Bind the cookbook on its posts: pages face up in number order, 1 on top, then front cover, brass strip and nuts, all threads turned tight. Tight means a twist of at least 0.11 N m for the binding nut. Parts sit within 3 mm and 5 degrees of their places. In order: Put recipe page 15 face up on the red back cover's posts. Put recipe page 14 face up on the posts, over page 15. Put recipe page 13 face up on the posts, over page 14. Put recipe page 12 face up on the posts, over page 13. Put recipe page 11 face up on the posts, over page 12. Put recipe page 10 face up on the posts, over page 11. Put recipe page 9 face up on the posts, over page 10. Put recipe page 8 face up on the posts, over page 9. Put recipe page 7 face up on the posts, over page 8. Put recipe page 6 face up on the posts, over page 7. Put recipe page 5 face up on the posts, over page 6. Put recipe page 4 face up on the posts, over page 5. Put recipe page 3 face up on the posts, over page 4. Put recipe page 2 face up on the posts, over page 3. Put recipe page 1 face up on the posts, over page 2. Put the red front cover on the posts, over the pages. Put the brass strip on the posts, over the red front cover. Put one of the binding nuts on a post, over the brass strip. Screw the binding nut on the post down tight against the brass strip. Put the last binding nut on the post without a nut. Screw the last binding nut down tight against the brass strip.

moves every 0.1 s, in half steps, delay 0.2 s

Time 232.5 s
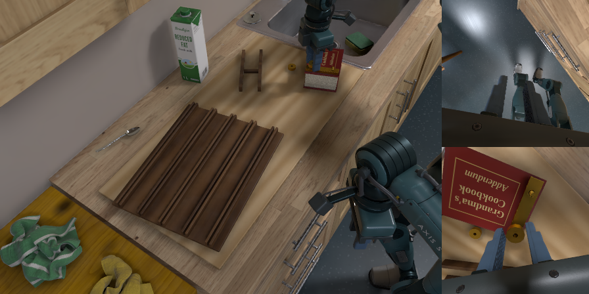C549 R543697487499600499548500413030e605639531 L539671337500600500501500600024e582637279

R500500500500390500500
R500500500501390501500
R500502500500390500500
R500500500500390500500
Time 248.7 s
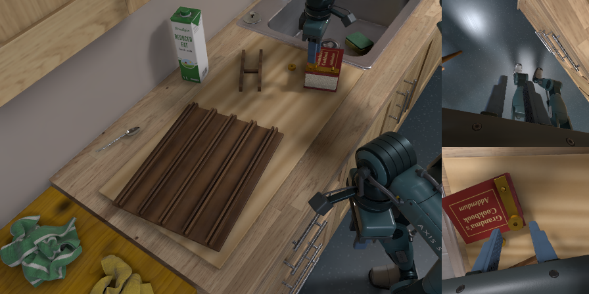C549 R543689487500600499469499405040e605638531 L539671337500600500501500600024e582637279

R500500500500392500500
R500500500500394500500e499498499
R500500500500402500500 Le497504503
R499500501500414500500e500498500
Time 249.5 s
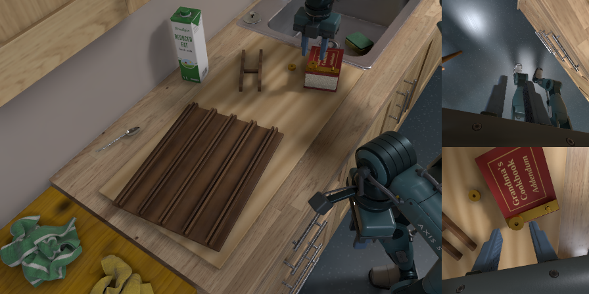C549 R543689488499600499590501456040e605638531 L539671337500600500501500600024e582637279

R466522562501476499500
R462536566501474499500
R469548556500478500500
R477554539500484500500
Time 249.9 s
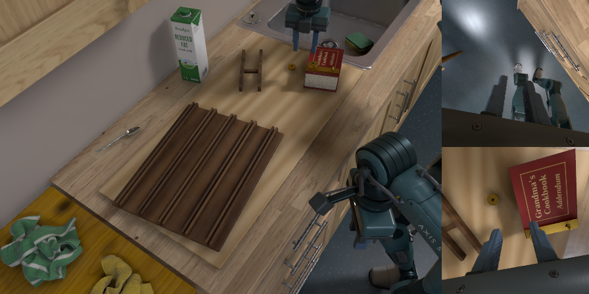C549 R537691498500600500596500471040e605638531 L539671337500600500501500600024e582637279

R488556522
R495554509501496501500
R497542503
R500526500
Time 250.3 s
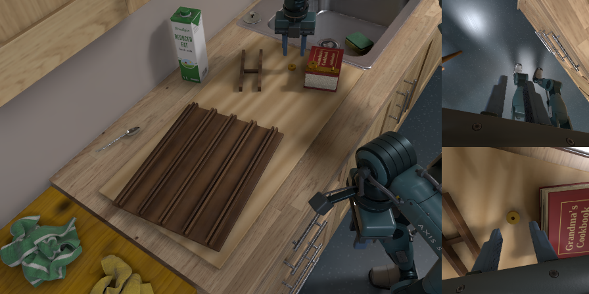C549 R532703508501600500598499483040e603640531 L539671337500600500501500600024e582637279

R500512500
hold
hold
hold
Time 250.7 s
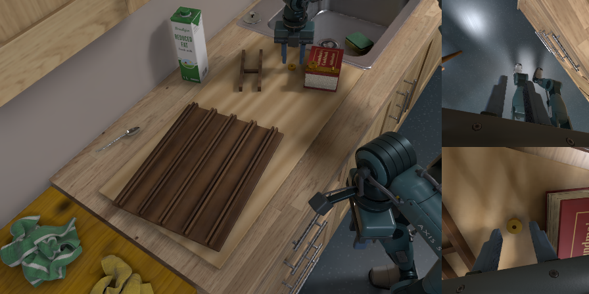C549 R532709508500600500599500484040e602641530 L539671337500600500501500600024e582637279

R500508500
R499516499
R499522499
R497524500
R499518499
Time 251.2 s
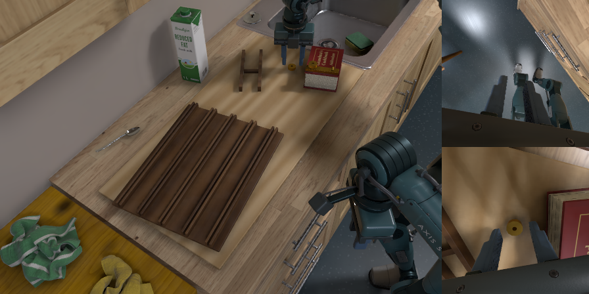C549 R532711508500600500599500484040e602642530 L539671337500600500501500600024e582637279

R500514500500500500478
R500508500
R500504500
hold
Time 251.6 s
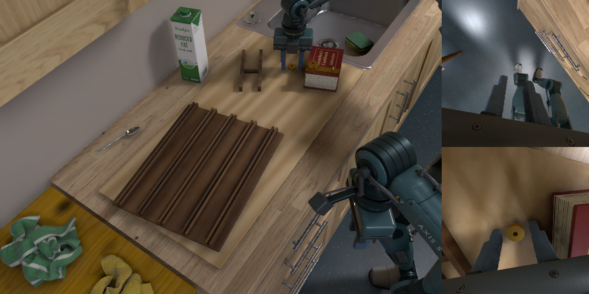C549 R531715508500600500599500483034e601643530 L539671337500600500501500600024e582637279

hold
hold
R500500500500500500491
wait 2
R500488500
R500472500
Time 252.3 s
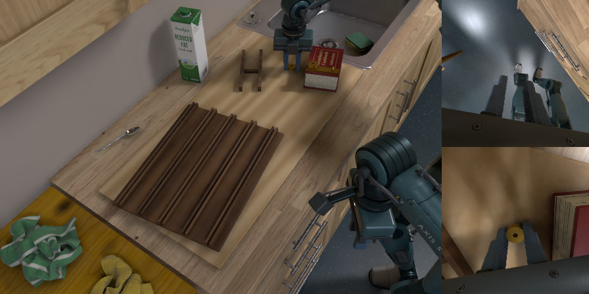C549 R531716508500600500599500483023e601643530 L539671337500600500501500600024e582637279

R500448500
R501428499
R505416494499492499500
R512420490499484499500
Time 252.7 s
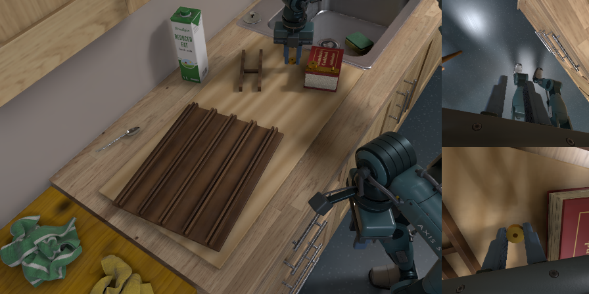C549 R531707508500600500599500484023e602642530 L539671337500600500501500600024e582637279

R523442478500474500500
R533464468500464500500
R547482456500462500500
R555494447500462500500
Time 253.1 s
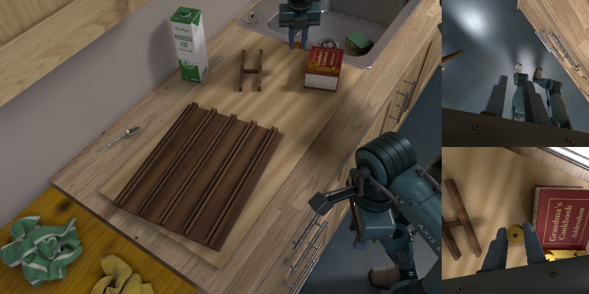C549 R536692503499600500600501503023e606639532 L539671337500600500501500600024e582637279

R558500445500462500500
R558502445499462499500
R550502453499462499500
R538500462500462500500
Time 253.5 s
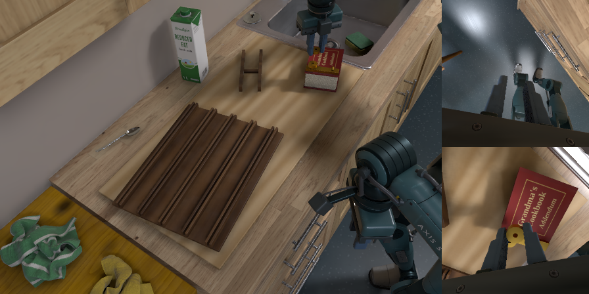C549 R547691493499600500596501528023e610639533 L539671337500600500501500600024e582637279

R525500474500470500500
R515500484499480499500
R507500493499490499500
hold
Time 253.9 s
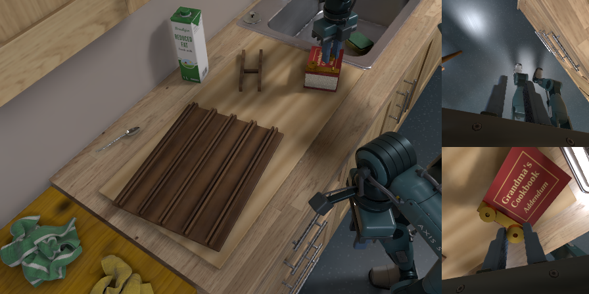C549 R555691485499600499585501552023e613640533 L539671337500600500501500600024e582637279

hold
hold
R503506497
R505514494
R505514491
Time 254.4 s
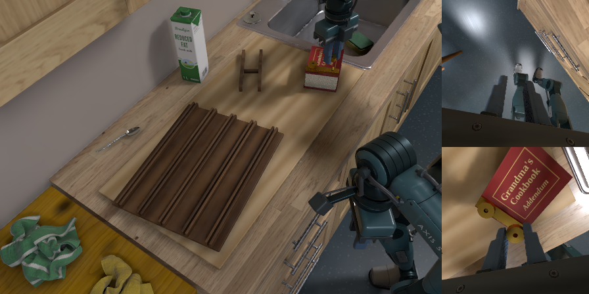C549 R555691484500600499584501554023e613640533 L539671337500600500501500600024e582637279

R505512491
R503512494
R501514499
R500512500
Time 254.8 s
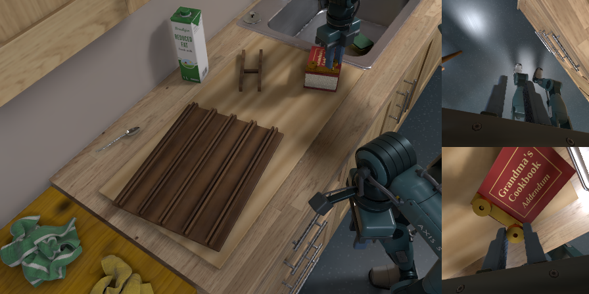C549 R557694483500600499584501554023e613640533 L539671337500600500501500600024e582637279

R500510500
R500508500
R500506500
hold
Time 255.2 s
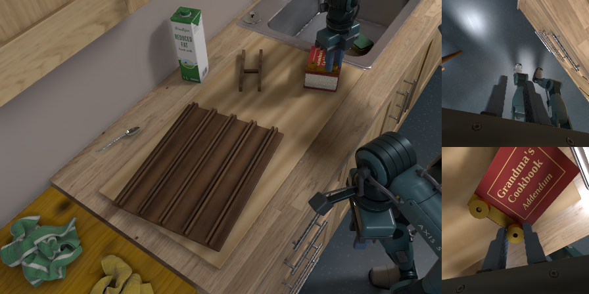C549 R557697483500600499584501553023e613640533 L539671337500600500501500600024e582637279

hold
R500504500500526500500
R500504500500556500500e500494500 Le501500501
R500504500500582500500
R500504500500602500500
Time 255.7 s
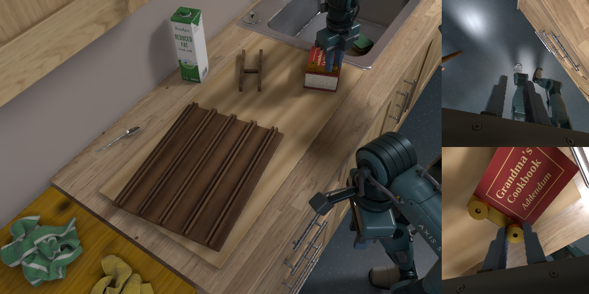C549 R557697483500600499588501547022e613641533 L539671337500600500501500600024e582637279

R500504500500610500500
R500504500500612500500
R500504500500610500500
R500504500500610500500
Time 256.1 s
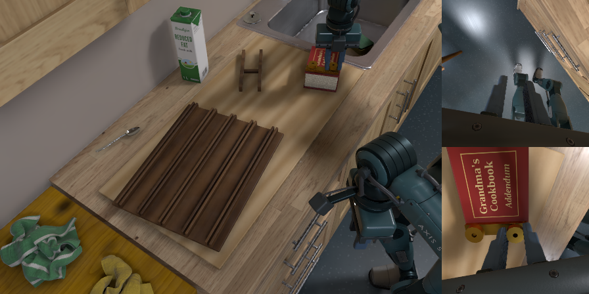C549 R557697483500600499595500468022e613640533 L539671337500600500501500600024e582637279

R500504500500610500500
R500504500500612500500
R500504500500612500500
R500504500499612501500e501494501 Le501500501
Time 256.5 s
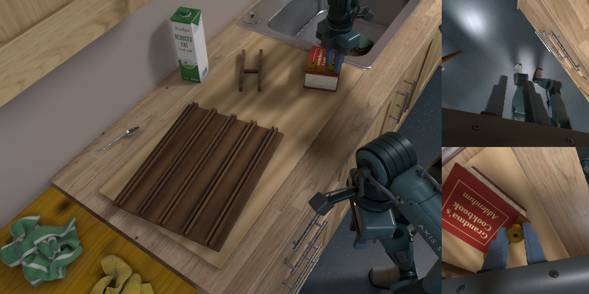C549 R557697483500600499540500408022e613640533 L539671337500600500501500600024e582637279

R500504500499610501500
R500504500500610500500
R500504500500610500500
R500504500499612501500
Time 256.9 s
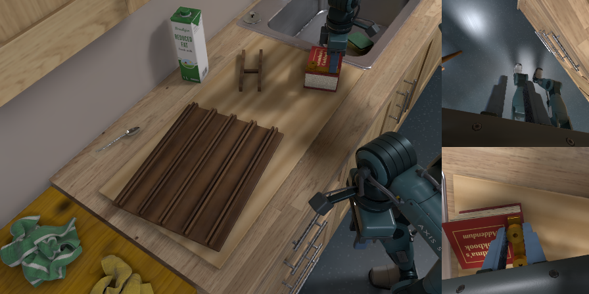C549 R557697483499600499469499405022e613640533 L539671337500600500501500600024e582637279

R500504500497612500500
R500504500499612499500
R500504500500610500500
R500504500500608500500
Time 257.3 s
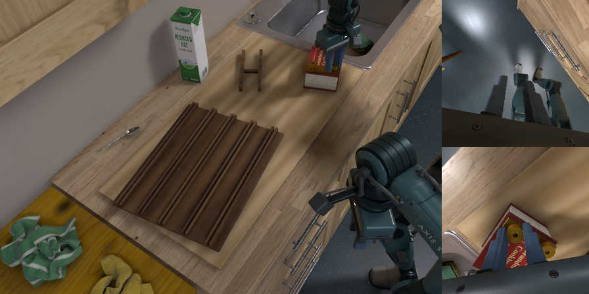C549 R557697483499600499409499459022e613640533 L539671337500600500501500600024e582637279

R500502500500590500500
R500504500500572500510
R500504500500540500508
hold
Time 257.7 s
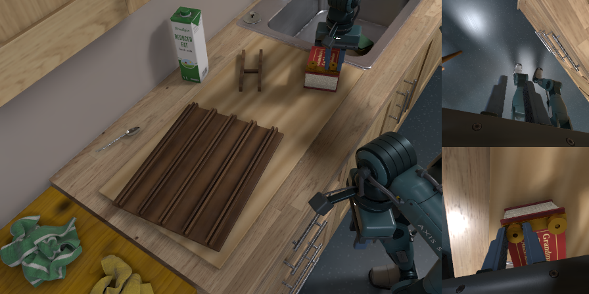C549 R557697483499600500408499540022e613641533 L539671337500600500501500600024e582637279

hold
hold
hold
R500498500
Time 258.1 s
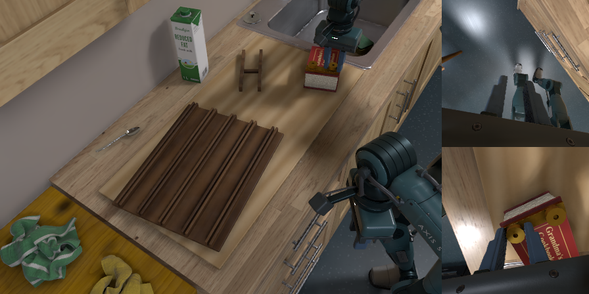C549 R557697483500600500414500550030e613641533 L539671337500600500501500600024e582637279

hold
hold
hold
R500500500500480500500
R500500500500454500500
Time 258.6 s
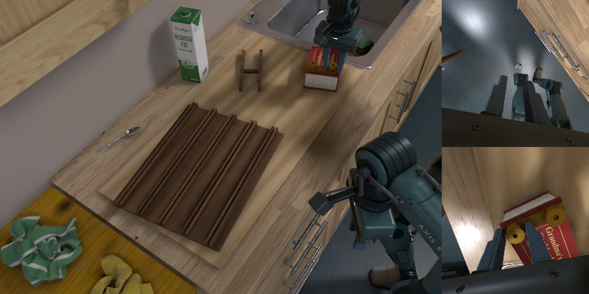C549 R557697483499600500414500550030e613641533 L539671337500600500501500600024e582637279

R500500500500426500500
R500500500500404500500
R500500500500392500500
R500500500500392500500
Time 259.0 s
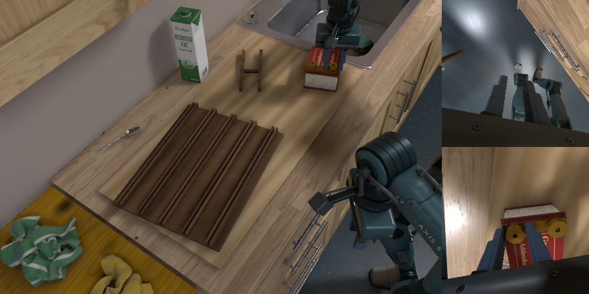C549 R557697483499600499400499500030e613641533 L539671337500600500501500600024e582637279

R500500500500392500500
R500500500500388500500
R500500500500388500500
R500500500500390500500
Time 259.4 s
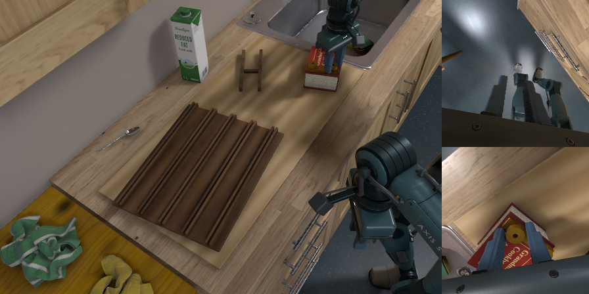C549 R557697483499600499425499434030e613641533 L539671337500600500501500600024e582637279

R500500500501390501500
R500502500501392501500
R500502500500390500500e499494501
R500500500500390500500
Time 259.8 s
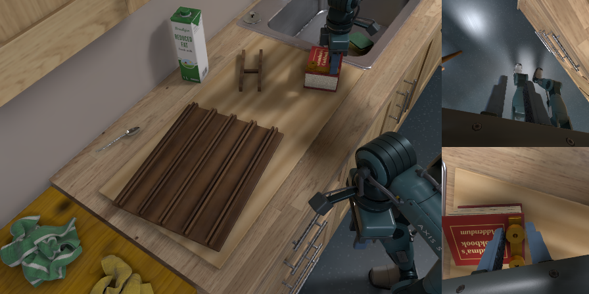C549 R557697483499600499499499400030e613641533 L539671337500600500501500600024e582637279

R500498500500390500500
R500500500500390500500
R500500500500390500500
R500500500500390500500
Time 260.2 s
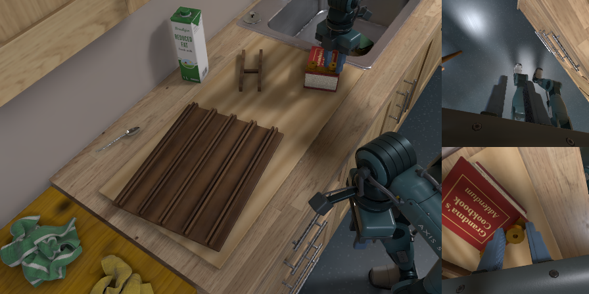C549 R557697483499600499573500432030e613641533 L539671337500600500501500600024e582636279

R500500500500390500500
R500500500501390501500
R500500500501390501500
R500500500500390500500
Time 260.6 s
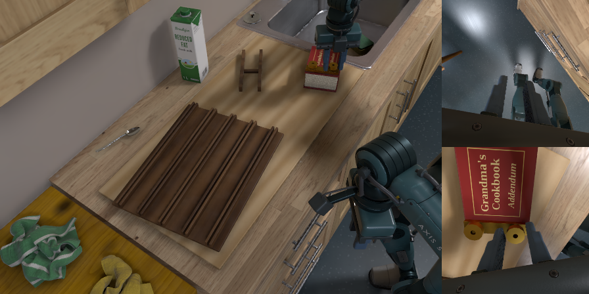C549 R557697483499600499598501519030e613641533 L539671337500600500501500600024e582637279

R500500500501388499500
R500500500501390499500
R500500500500390500500
R500500500500392500500
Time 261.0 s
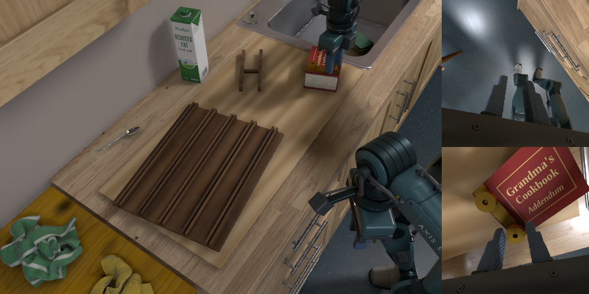C549 R557697483499600499560501580030e613642533 L539671337500600500501500600024e582636279

R500500500500390500500
R500500500500394500500
R500500500500416500500
R500500500500442500500
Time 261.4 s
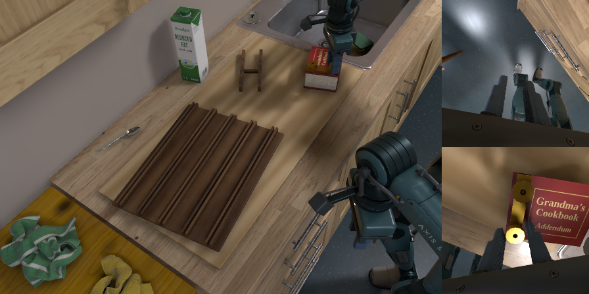C549 R557697483499600499482501598030e613642533 L539671337500600500501500600024e582636279

R500500500500468500500
hold
hold
R500500500500500500487
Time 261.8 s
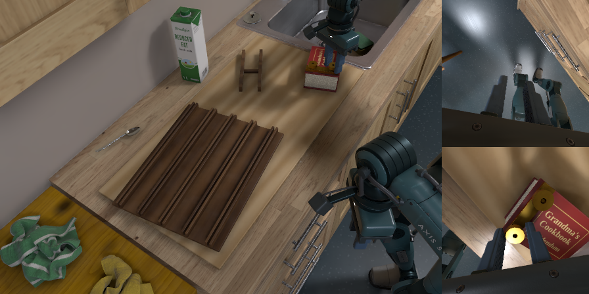C549 R557697483500600499447501585030e613642533 L539671337500600500501500600024e582636279

hold
hold
hold
hold
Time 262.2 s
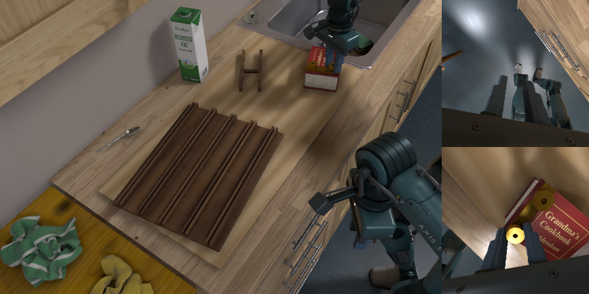C549 R557697483500600499447501585024e613642533 L539671337500600500501500600024e582636279

hold
R500502500500522500490
R500502500500548500500
R500502500500576500500
R500500500500598500500
R500500500500608500500
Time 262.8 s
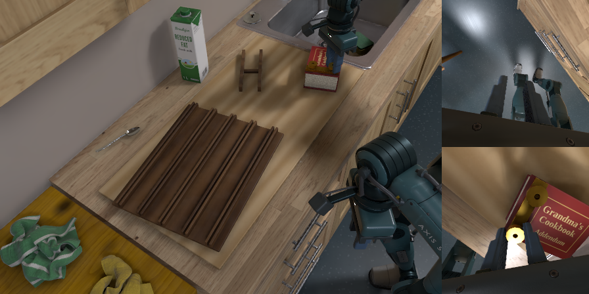C549 R557697483499600499469501595024e613642533 L539671337500600500501500600024e582636279

R500500500500610500500
R500500500500610500500
R500500500500610500500
R500500500500610500500
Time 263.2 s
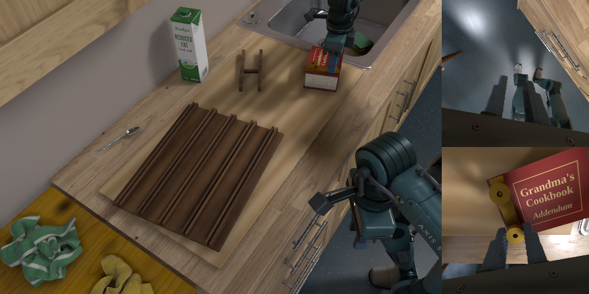C549 R557697483499600499556501583024e613643533 L539671337500600500501500600024e582637279

R500500500500610500500
R500500500500610500500
R500500500500610500500
R500500500499610501500
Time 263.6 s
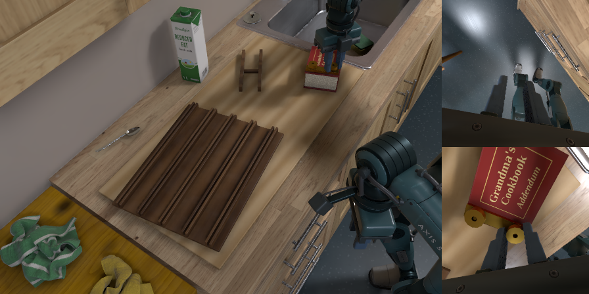C549 R557697483499600500597501523024e613643533 L539671337500600500501500600024e582636279

R500500500499610501500e503494503
R500500500500610500500
R500500500500610500500
R500500500500610500500
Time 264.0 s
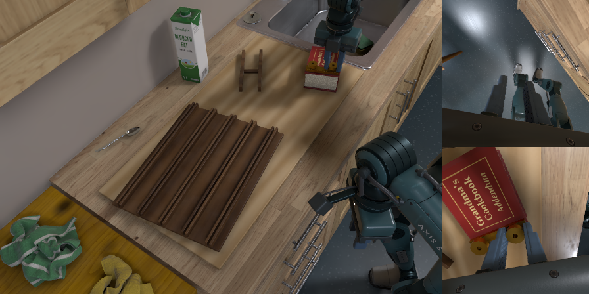C549 R557697483499600499576500436024e613642533 L539671337500600500501500600024e582636279

R500500500500610500500
R500500500500610500500
R500500500499610501500
R500500500499610501500
